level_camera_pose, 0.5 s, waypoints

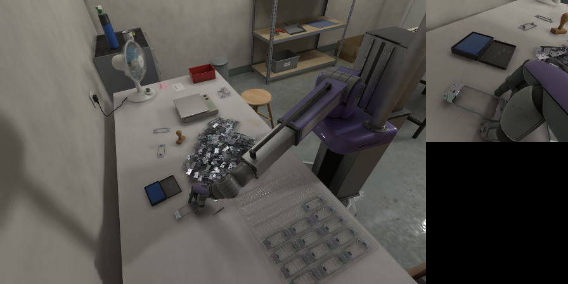R -153 804 485, -42 86 -27, -52 2 85, 24, tips 15 18 122, 15 77 123, 6 36 87, -8 31 78, -18 32 70. Base. Camera 819, -6 68 73, 100 9 0
R462701371458586473448502585024t500500500i500500500m500500500r500500500l500500500 B500500500

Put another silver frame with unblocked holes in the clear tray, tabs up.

R462701371458587473448502586013t500508500i500496500
